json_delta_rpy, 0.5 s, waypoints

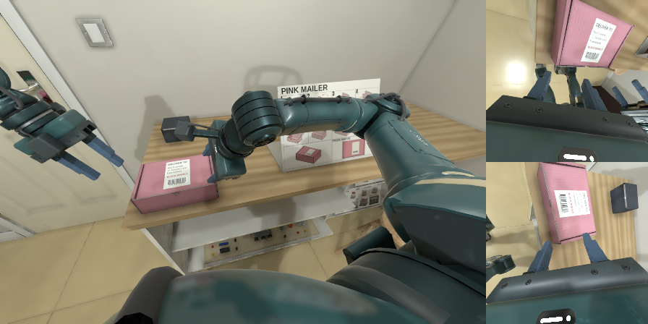R 402 -85 967, 55 28 -79, 84 -15 53, 60. L 487 141 979, -14 -38 -91, -16 -90 40, 59. Base. Head -25 42. Camera 105 -35 1241, 67 -31 -67, -42 -91 0

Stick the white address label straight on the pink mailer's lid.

{"done": true}
